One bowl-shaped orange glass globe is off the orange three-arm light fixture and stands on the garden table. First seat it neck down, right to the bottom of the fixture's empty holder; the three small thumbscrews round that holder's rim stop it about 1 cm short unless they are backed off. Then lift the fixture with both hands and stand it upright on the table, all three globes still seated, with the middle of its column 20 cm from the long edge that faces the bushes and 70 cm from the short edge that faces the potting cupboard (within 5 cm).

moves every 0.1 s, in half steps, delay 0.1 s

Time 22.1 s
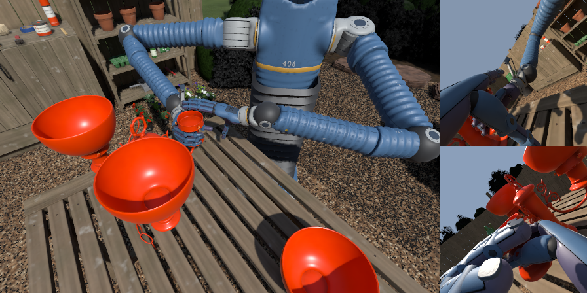C545 R475629390582501443443499418028t515503645i522550642m506543638r490556639e383595536 L481638412442579520575561474116t515527639i527339611m504327618r481337612e647629373

L500512500
L510508497
L516504496r500502502
L520502495r500505505
L521502494r499507508
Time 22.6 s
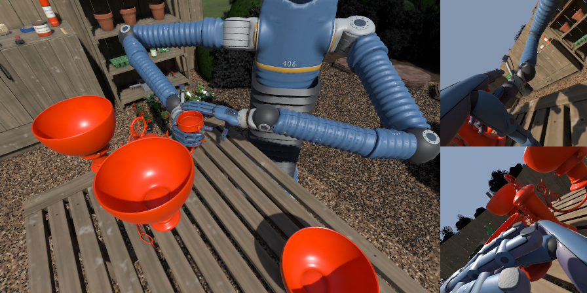C545 R475629390582501443443499418028t515503645i522550642m506543638r490557639e383595536 L482640411442579520574561473116t515527639i527339611m504327618r482335610e649631374

L521500492r498509509
L519500493r495508509
L519498493r492506506e515502504
L519496493r489499499e517500503
L513488494r487493492e509496500
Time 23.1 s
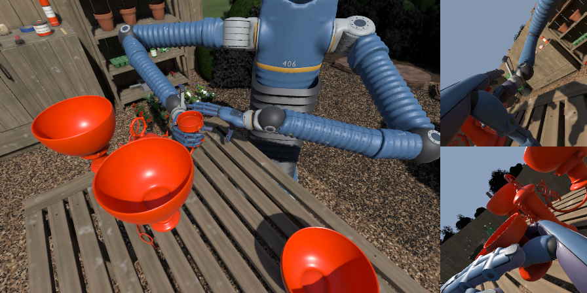C545 R475629389582501443443499418028t515503645i522551642m506543638r490557639e383595536 L486641410442579520574561472116t515527639i527339611m504327618r484344619e653631375

L504482498r486489485e499496498
L488480504r488489485e484494495
L474484506r491496493e470494495
L467494510r499495492e462498495
L470500511503498501500r510494492e465504497
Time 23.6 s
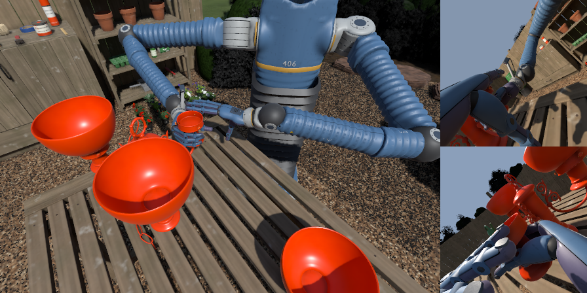C545 R475629389582501443443499418028t514504645i522551642m506543638r490557639e383595536 L483638410442579520574561473116t515527639i527339611m504327618r472333607e649629373

L482510509r515494492
L496510502r515495493
L510506497r503503505
L516502496r495505507
L520498495r493506509
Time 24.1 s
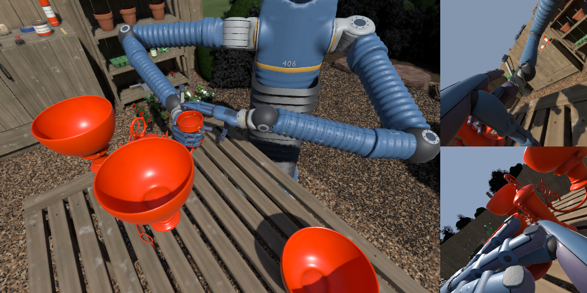C545 R475629390582501443443499418028t515504645i522551642m506543638r490557639e383595536 L481641411442579520574562474116t515527639i527339611m504327618r487329602e648631374

L520498495r490508509
L520500495r488510511
L520500495r487510510
L520500495r491513512
L518502496r499513513
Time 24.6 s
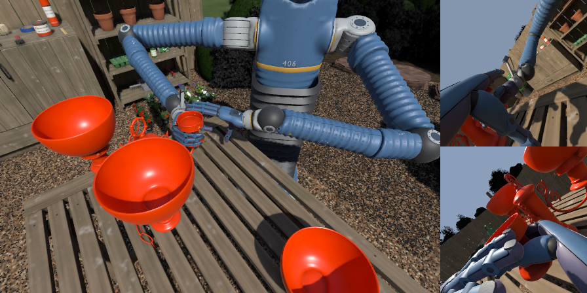C545 R475629389583500444444499417028t514504645i523551642m506543638r490557639e383595536 L485640410441578520574562473116t515527639i527339611m504327618r475336610e653631375

L513502496r506513514
Lr512511512
Lr516509510
Lr516508509
Lr512507507
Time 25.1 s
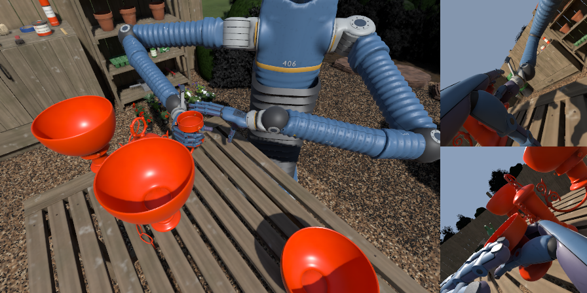C545 R475629389582500443443499418028t515504645i523551642m506543638r490557639e383595536 L487640409441578520574562474116t515527639i527339611m504327618r489343618e655632375

L501496502r497496496
L501486502r490492492
L500480504r489492492e490484494
L491480509r488493492
L483484511r485494491
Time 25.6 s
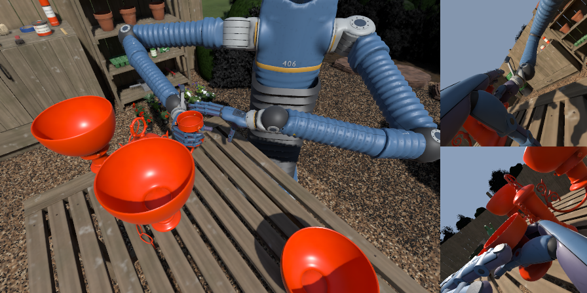C545 R475629390582501443443499418028t515504645i522551642m506543638r490557639e383595536 L487639409442579520574562474116t515527639i527339611m504327618r485338613e653629374

L475490513r493498496
L475494513r502501501
L485498510r507503504
hold
hold
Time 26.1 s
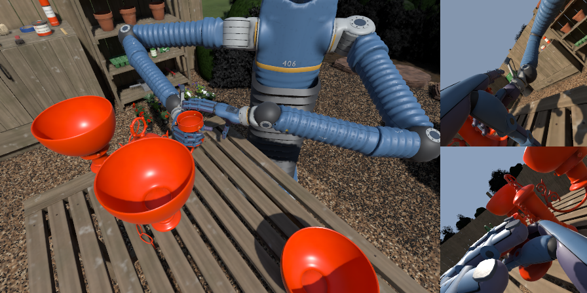C545 R475629390582501443443499418028t515504645i522551642m506543638r490557639e383595536 L481638412442579520575562474116t515527639i527339611m504327618r480337611e648628373

hold
L503496501
hold
hold
L504498500
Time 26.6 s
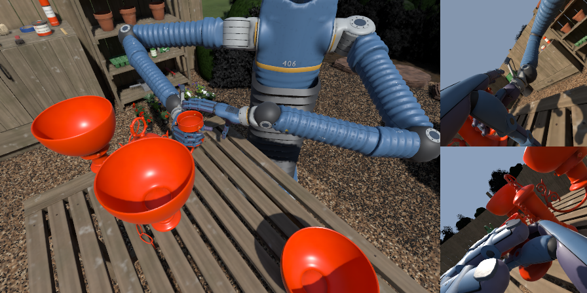C545 R475629390582501443443499418028t515504645i522551642m506543638r490557639e383595536 L482638411442579520574562474116t515527639i527339611m504327618r481337612e648629373

L518496496
L531496491500498500500
L530498489
L521502492
L509506496
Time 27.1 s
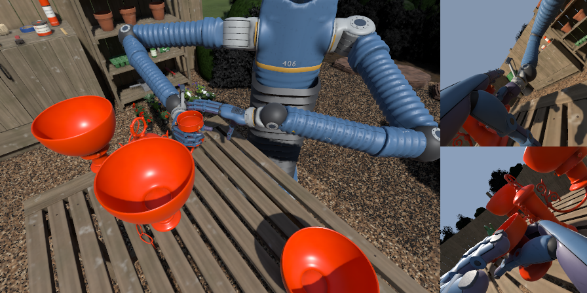C545 R475629390582501443443499418028t515504645i522551642m506543638r490557639e383595536 L487638409442579520575562475116t515527639i527339611m504327618r481337612e653629374

L505508497
L508506498e505502502
L514504497r500500501
L518500496r500501503
L518500496r500503505
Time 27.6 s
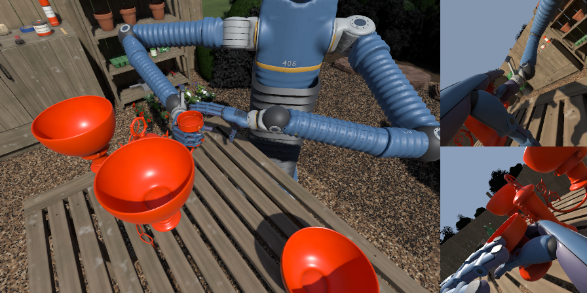C545 R475629390582500443443499418028t515504645i522551642m506543638r490557639e383595536 L489640408442579520575562475116t515527639i527339611m504327618r481334608e657630375

L518500496r501508509
L516500496r500504505
L509492500r499502502
L498484505r499503503
L483484511r498501501
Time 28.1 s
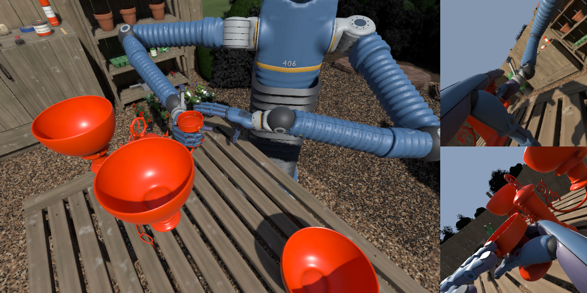C545 R475629390582501443443499418028t515504645i522551642m506543638r490557639e383595536 L492639407441579520574562475116t515527639i527339611m504327618r481335610e659631376

L471492514r499502501
L479502511r500501501
L495508503r501501501
L509508496
L515504495r501500500e510502502
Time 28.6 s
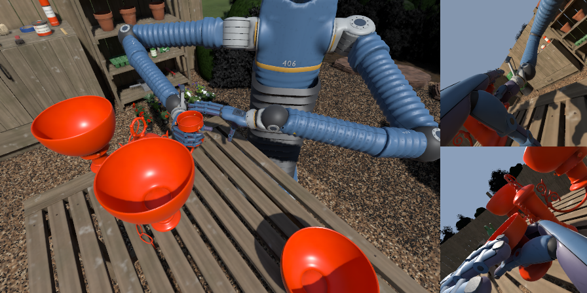C545 R475629390582501443443499418028t515504645i522551642m506543638r490557639e383595536 L488640409442579520575562475116t515527639i527339611m504327618r481336611e655630375

L516500496r501502503
L516500496r501504505
L516500496r501507509
L517498498r501510512
L510490502r500513514
